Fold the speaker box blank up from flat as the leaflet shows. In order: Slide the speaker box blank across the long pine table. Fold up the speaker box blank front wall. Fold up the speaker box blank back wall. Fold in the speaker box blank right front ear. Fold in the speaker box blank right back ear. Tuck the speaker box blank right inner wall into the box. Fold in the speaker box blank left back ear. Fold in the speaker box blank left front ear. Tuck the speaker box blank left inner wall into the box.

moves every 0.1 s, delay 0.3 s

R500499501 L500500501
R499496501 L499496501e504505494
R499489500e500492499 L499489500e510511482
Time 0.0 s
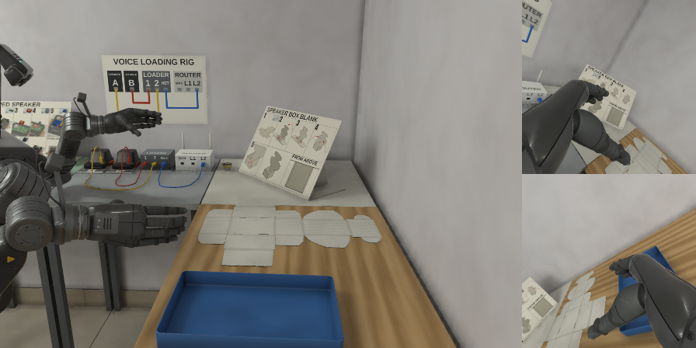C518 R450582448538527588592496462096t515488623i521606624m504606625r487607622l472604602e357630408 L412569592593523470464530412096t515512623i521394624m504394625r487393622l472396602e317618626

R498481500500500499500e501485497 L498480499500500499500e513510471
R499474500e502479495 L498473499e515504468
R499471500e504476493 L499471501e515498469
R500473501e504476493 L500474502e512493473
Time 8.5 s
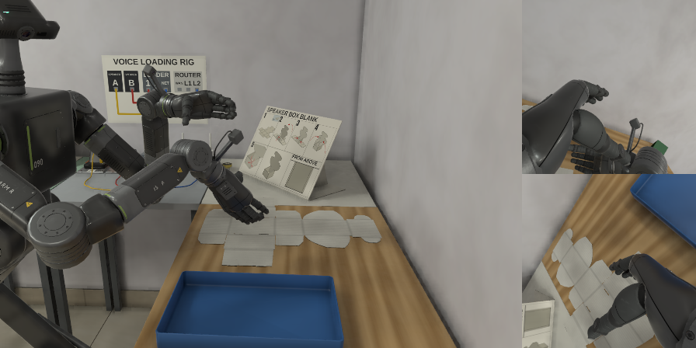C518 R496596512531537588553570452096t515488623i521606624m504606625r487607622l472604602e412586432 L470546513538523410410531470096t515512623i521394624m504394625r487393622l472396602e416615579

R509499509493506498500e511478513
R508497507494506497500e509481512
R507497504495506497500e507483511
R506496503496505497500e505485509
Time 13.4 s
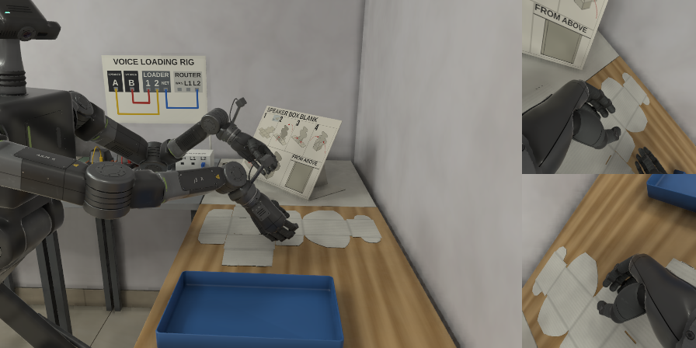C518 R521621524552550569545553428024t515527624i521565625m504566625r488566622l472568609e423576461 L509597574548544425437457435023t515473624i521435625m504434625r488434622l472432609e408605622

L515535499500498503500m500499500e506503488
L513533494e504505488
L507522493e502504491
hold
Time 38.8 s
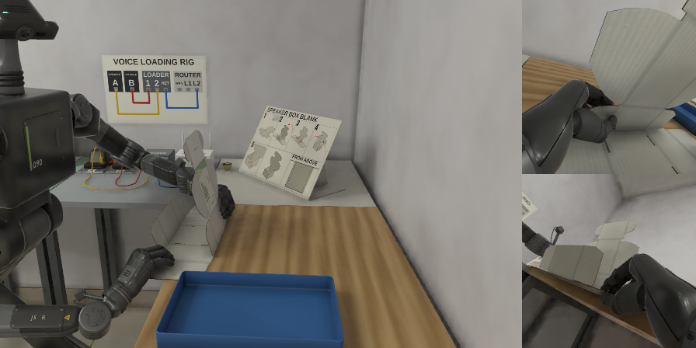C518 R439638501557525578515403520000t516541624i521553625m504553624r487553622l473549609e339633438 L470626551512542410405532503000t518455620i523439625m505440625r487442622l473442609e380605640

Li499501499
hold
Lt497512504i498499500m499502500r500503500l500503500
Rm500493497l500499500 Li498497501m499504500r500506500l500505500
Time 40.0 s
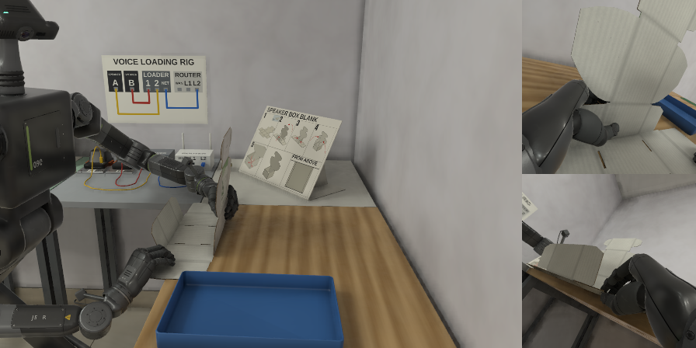C518 R439638501557525578515403520000t515541624i521553625m504553625r487553622l473549609e339633438 L473624547505542409406532510009t515465624i521437625m504444625r487448622l473446609e385605638

Lt501486494i500512496m500506498r500501500l500501500
Lt501485493i500513496
L500499499t501484493m500507498l500502500
Lt501483492i500514495m500507497r500501500
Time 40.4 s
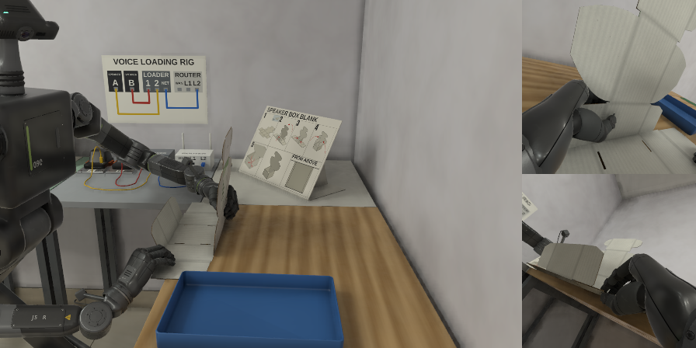C518 R439638501557525578515403520000t515541624i521553625m504553625r487553622l472549609e339633438 L473624547505542409406531510000t517454620i520440624m504446624r487445622l473442609e385605637

Rr501497499l502498499 L500500499t501481491i499515495m501508497r500502500
L500503499t501480490i499515494l500501500
L500507499i499516494m501508496
L500509499t501479490m500509496l500501500e499504497
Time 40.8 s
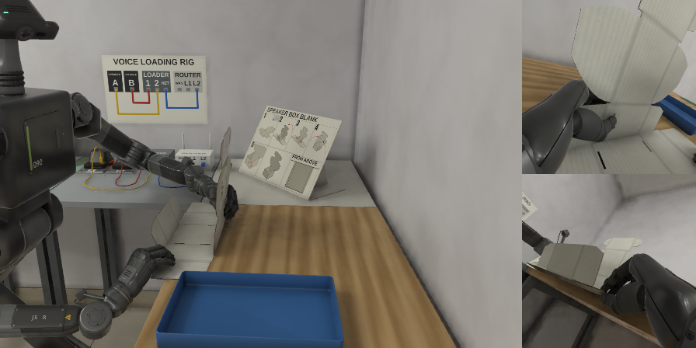C518 R439638501557525578515403520000t515541624i521553625m504553625r487553622l472549609e339633438 L473624548505542409406531510000t517454621i521441624m504447624r487446622l473444609e385605638

L500511499e500504497
Le499503498
L499509498t498483491i500518493m501510495
Li500520492
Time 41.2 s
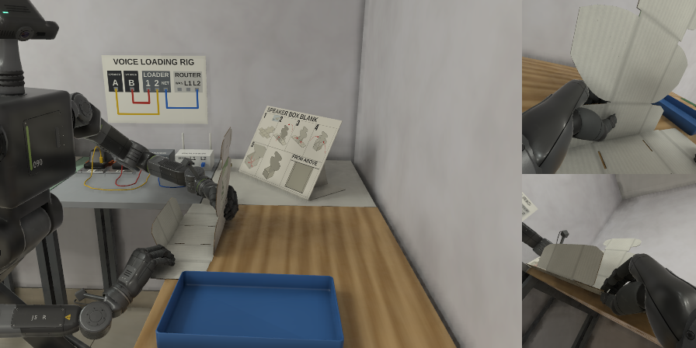C518 R439638501557525578515403520000t515541624i521553625m504553625r487553622l473549609e339633438 L473625548505541409406532509000t518453621i520440625m504447625r487447622l473445609e385607637

hold
Lt495484492
hold
L496507497
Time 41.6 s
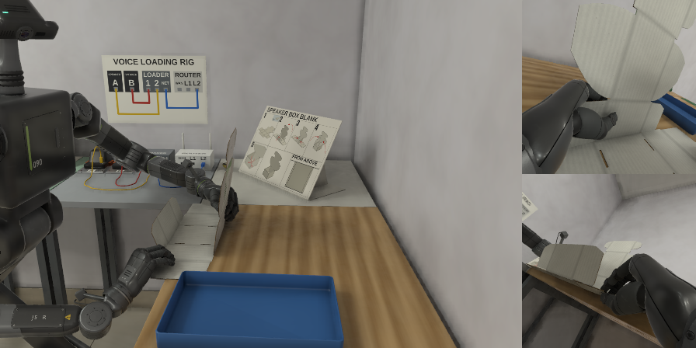C518 R439638501557525578515403520000t515541624i521553625m504553625r487553622l473549609e339633438 L474626548505541409406532509000t520451621i522439625m503447625r487447622l473446609e385607636

L493507498
L492508498t493484491m501510494
L494508497
hold
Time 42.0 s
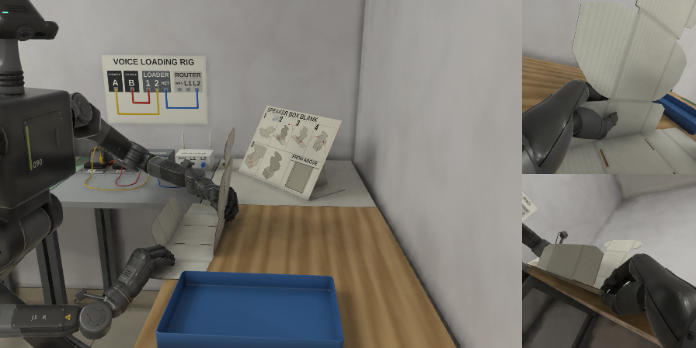C518 R439638501557525578515403520000t515541624i521553625m504553625r487553622l473549609e339633438 L473626548506541409406532509000t521451621i523439625m503447625r487447622l473446609e384607636

Lt493485492i496519492m502513493
hold
Rt499520491i499486494m501495498l500498499
Rt499507497i500495498m500498499r500499500l500499500
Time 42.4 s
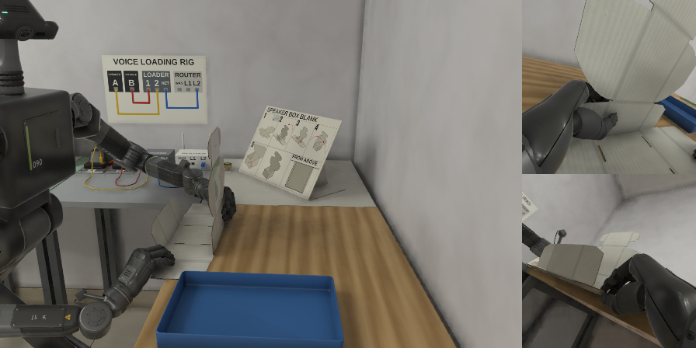C518 R439638501557525578515403521000t515541624i521553625m504553625r487553622l473549609e339633438 L471626548506541409406533509000t520452621i524440625m502446625r487447622l473446609e383607637

Rt500499500i500501500m500501500r500501500l500501500 Lt493485492m504514492
Rt500499500i499501500r500502500l500501500
Rt500499500i499502500m500502500r500502500l500502500 Lt492486492
Rt500498500i500502500m500502500r500503500l500502500
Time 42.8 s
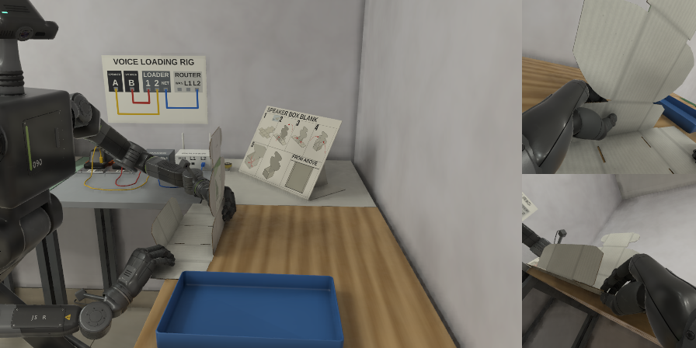C518 R439638501557525578515403520000t515540624i522553625m504553625r487553622l473549609e339633438 L472626548506541409406533509000t519451621i519440625m501446625r487448622l473446609e383607637

Rt500494500i500507500m500506500r500507500l500506500
Rt500491500i500511499m500509499r501507499l500515500 Lt491486493m504515492
Rt500492500m500509500r500508499
Ri500504500m500505501 Lt490486493m502514493
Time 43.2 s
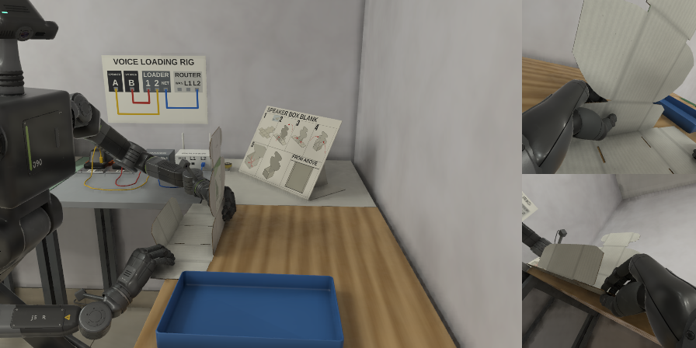C518 R439638501557526578515403521003t515538624i521556626m504556625r487556622l473552609e339633438 L472626548506541409406533509000t518452620i519440625m501446625r487448622l473446609e383607637

Rl500504500 Lt487485492i501516493m497511495
hold
R499499499t500496500i500502500m500502500r500503500l500504500 Lm499512494
R490500498t500491501i500508500m500508500r500509500l500509500 Lm500513493
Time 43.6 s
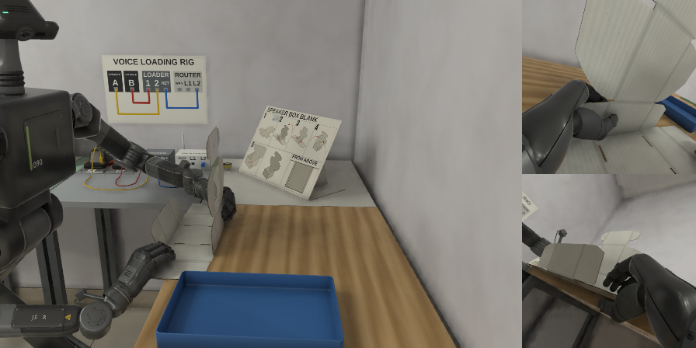C518 R439638501557526578515403521021t515529624i521566625m504566625r487565621l473566609e339633438 L472626548506541409406533509000t520453621i520442625m507446625r487448622l473446609e383607637

R480500497500500501500t500486501i500513500m500513500r500514500l500512500
R475500497499502503500t500487500i500513500m500513500r500512500l500513500
R476499498497505506500r500508500
R478500501494509510500 Lm501514492
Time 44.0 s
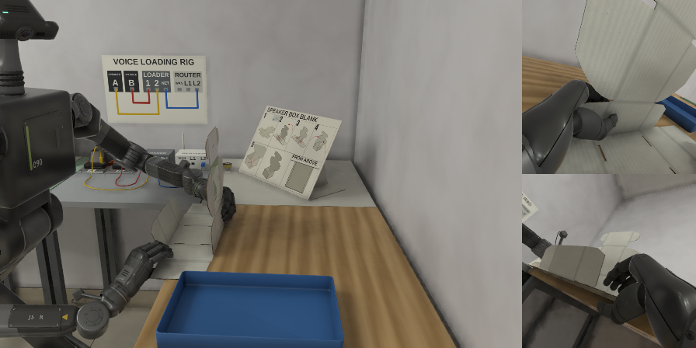C518 R436638501557526578515403521032t515523624i521571625m504571625r487571621l473573609e338632438 L471626548506541409406533509000t520453621i522441625m504446625r487448622l473446609e383607637

R480499505491513515500
R483498507489516519500
R486497509488518520500 Lm504515491
R491498510488519520500
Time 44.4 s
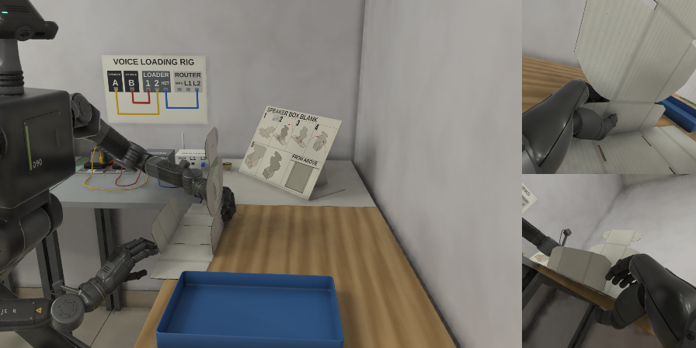C518 R427638501560536571527407525053t515513624i521581625m504581625r487582621l473584609e325629435 L471626548506541409406533509000t519453621i522441625m501446625r487448622l473446609e383607637

R495498511488520521500
R498498511488520521500 Lm499512494
R499499511488519520500 Lt487484491m498511494
R499500508492511513500 L499506498501501501500
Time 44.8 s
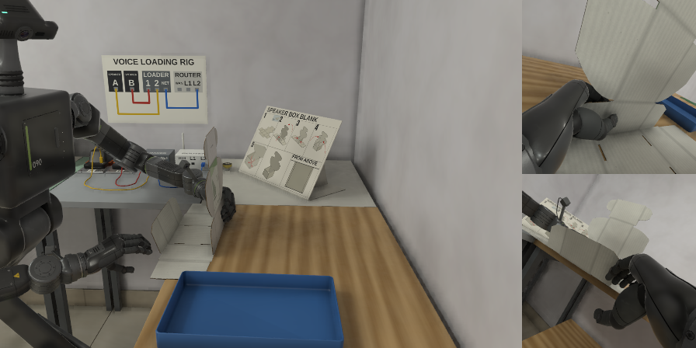C518 R421638504561563548558423528054t515513624i521581625m504581625r487582621l473584609e316623428 L471626548506541409406533509000t520453621i522442625m507446625r487448622l473446609e383607637

R500500503497504506500 Li498516493m500512493
R501501499
hold
hold
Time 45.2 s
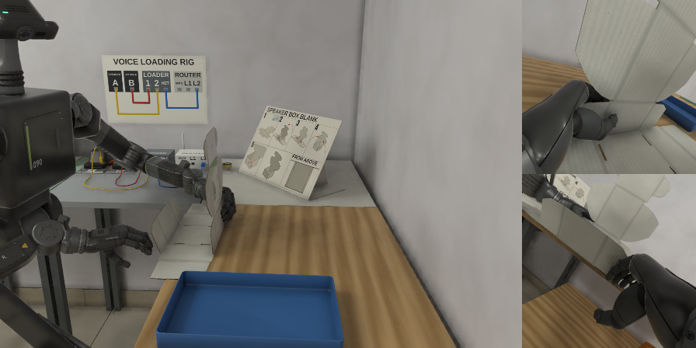C518 R420639508553581526578442523054t515513624i521581625m504581625r487582621l473584609e326627429 L471626548505541409406533510000t519453621i522442625m505446625r487448622l473446609e383607637

hold
hold
R502501497
hold
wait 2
